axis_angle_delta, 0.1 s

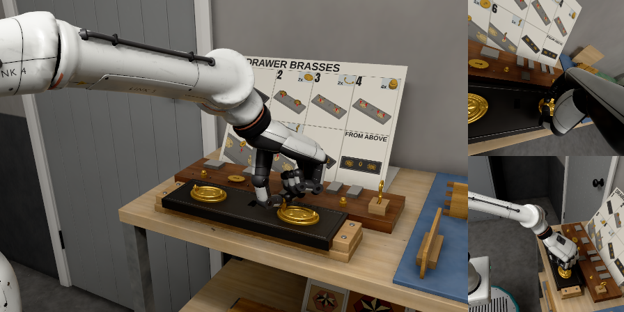R 559 -140 59, 0 0 -100, 86 -51 0, 0, tips 23 52 155, 27 79 157, 9 63 102, -14 59 90, -31 58 81. Base. Camera -158 -458 471, 80 47 -37, 50 -87 -3

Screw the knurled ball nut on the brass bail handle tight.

position: 0.0 0.1 -0.1; thumb: 0.3 -0.1 -0.1; index: -0.1 0.1 0.0; middle: 0.0 0.0 -0.1; ring: 0.0 0.0 0.0; little: 0.1 0.0 -0.1
base: 0.0 0.0 0.0
